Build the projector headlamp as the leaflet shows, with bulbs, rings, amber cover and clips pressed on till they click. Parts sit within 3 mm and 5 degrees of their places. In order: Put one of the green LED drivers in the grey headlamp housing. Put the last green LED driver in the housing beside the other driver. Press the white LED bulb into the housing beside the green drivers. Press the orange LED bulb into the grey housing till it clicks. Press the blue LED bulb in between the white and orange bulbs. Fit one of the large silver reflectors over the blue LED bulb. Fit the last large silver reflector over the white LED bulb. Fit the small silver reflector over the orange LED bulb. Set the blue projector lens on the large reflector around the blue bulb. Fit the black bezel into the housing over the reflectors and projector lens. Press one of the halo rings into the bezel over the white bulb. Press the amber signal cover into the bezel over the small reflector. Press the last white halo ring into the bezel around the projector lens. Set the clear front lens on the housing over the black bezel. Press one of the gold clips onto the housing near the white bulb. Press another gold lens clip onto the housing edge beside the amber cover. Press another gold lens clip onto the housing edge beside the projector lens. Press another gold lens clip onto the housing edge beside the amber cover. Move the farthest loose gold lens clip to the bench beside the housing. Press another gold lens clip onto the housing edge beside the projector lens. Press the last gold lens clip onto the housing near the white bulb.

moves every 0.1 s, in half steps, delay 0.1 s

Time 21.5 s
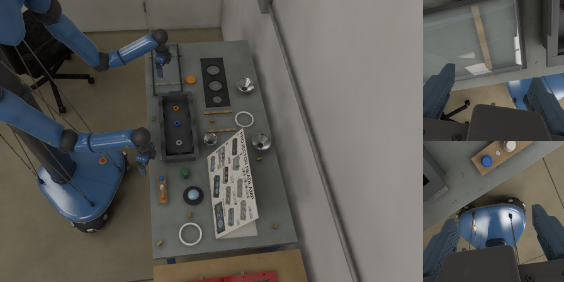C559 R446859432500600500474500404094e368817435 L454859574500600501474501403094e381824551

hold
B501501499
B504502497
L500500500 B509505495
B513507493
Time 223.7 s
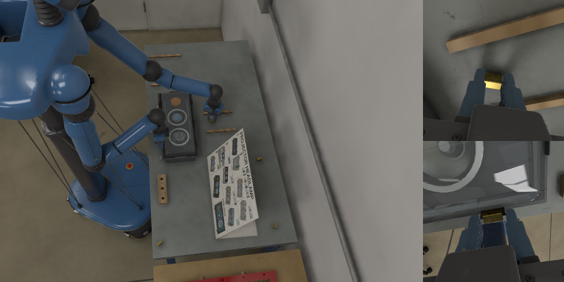C559 R457873467499600500512500401032e394830421 L522891518500600500594500466023e446809526

R502454485500504500509 L494452505500508500500
R500464467501508499500 L484458509500516500500
R500480443501514499500 L475466514500524500500
R502494417500520500500 L471470518500532500500
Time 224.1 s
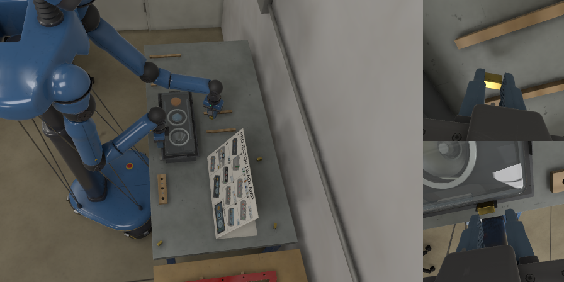C559 R457866463499600501509501400031e394830421 L521884519500600500592500460023e442812527

R505504401499522501500 L469472520500536500500
R503512397497524500500 L468472521500536500500
R505518395497524500500 L469472523500536500500
R505522395497524500500 L469472523500538500500
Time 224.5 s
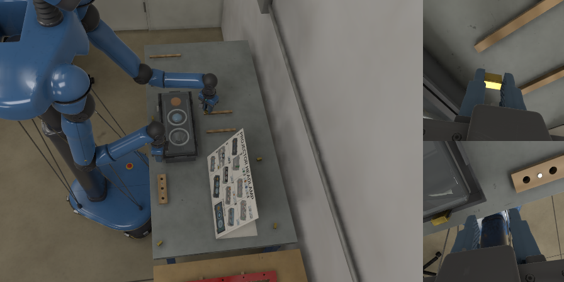C559 R458866443499600501493501400040e385829421 L514877524500600500579500438023e434818529

R503524397497524500500 L468472521500538500500
R503524397499524499500 L468472521500536500500
R505526395499524499500 L469474523501536501500
R504526394497524500500 L471472521501536501500
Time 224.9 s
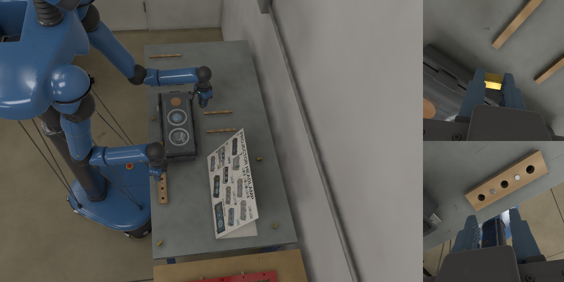C559 R459871420499600501475501403040e382829427 L507871529501600500558499419023e427821531

R505526395497522500500 L469472520500536500500
R505524395497522500500 L468474521500538500500
R505524395497524500500 L468480521500536500500
R505524395497524500500 L472486520500532500500
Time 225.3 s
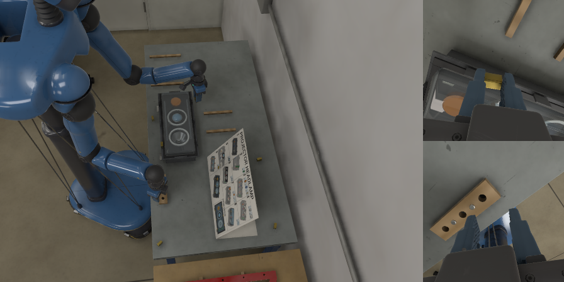C559 R460877395499600501456501410040e391830431 L499864534500600500529500404023e420824533

R505524395497524500500 L478500515500526500500
R506526394497524500500 L487516509500518500500
R506526394497524500500 L493522504
R505524395499524499500 L497512503501502501500
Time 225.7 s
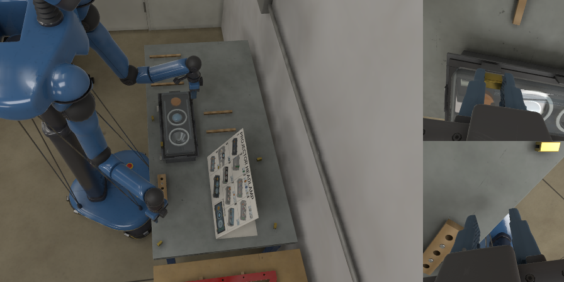C559 R461883372500600501440500420040e403831423 L495865537500600500513500401023e417826534

R504522404499522499500
R504516424499516501500 L500500500500500500500
R502510449499510501500
R501504477497506500500
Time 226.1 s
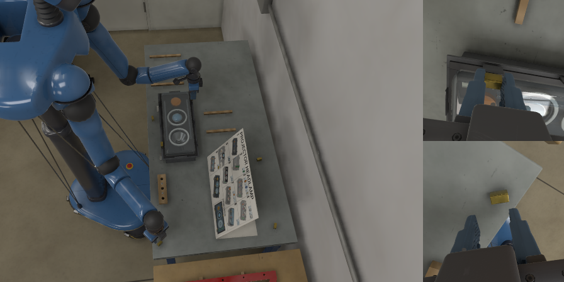C559 R461887355500600501430500428040e409830415 L495866537500600500512500401023e417826534

R500500494
hold
hold
hold
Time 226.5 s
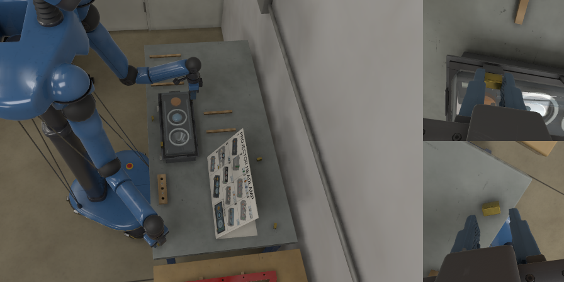C559 R462887352500600500428500430040e410829414 L495866537500600500512500401023e417826534

L500502500
L501506501
L501508501
L500508500
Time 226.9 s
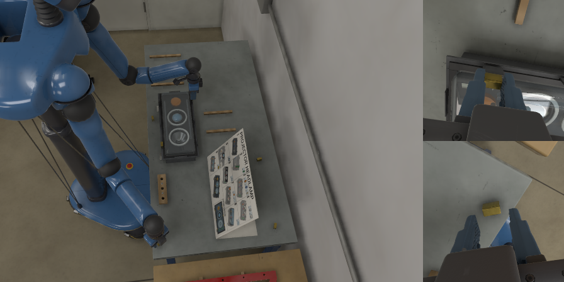C559 R462887352500600500428500430040e410829414 L495867537500600500512500401023e417826534

L499510501
L499510501
L500508500
L499508499
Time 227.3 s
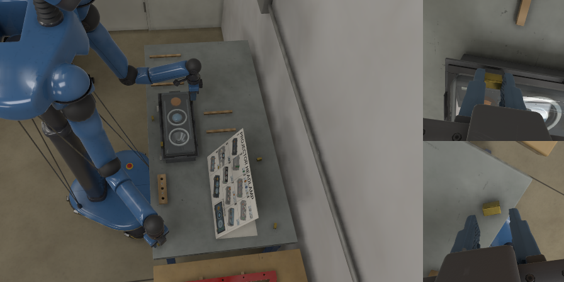C559 R462887352500600500428500430040e410829414 L495869537500600500512500401023e417826534

L499510499
L500510500
L500510500
L500508500
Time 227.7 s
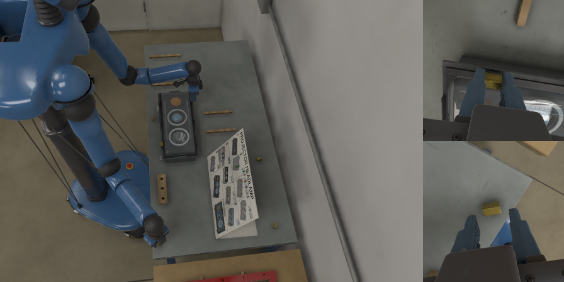C559 R462887352500600500428500430040e410829414 L495872537500600500512500401023e416826534

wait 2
L499502501
L499506501
L499512501
L497516503
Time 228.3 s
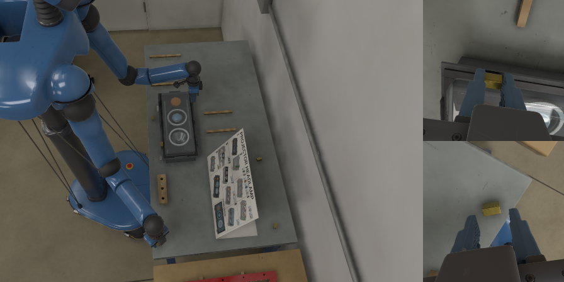C559 R462887352500600500428500430040e410829414 L495872537500600500512500401023e416826534

L496520501
L496524501
L494528503
L494532503
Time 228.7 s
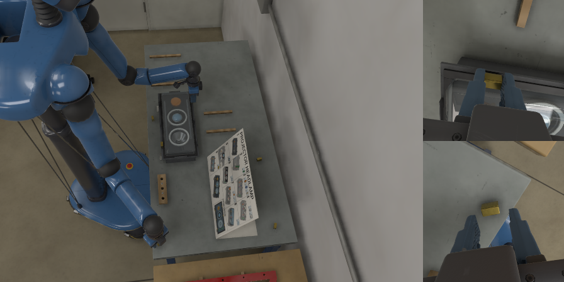C559 R461887352500600500428500430040e410829414 L495873537501600500512500401023e416826534

L494538503
L493540504
L493544504
L506504503500500500500
